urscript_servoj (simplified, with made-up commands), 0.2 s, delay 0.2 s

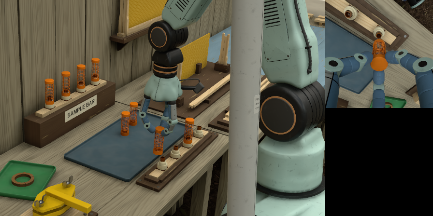R joints -9 7 135 -2 30 -104, 313 51 144, 1 0 -100, -42 91 0, 21, tips 0 -18 147, 16 9 147, -16 9 146. Torso joints 277. Base. Camera -594 898 776, 66 -62 -42, -66 -75 7
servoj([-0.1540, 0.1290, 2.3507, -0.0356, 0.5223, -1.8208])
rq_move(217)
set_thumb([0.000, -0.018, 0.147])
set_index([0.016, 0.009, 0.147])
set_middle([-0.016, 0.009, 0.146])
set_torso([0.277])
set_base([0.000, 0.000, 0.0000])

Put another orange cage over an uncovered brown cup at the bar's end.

servoj([-0.1371, 0.1420, 2.3726, -0.0670, 0.4972, -1.8100])
rq_move(244)
set_thumb([0.000, -0.012, 0.144])
set_index([0.008, 0.004, 0.143])
set_middle([-0.008, 0.005, 0.143])
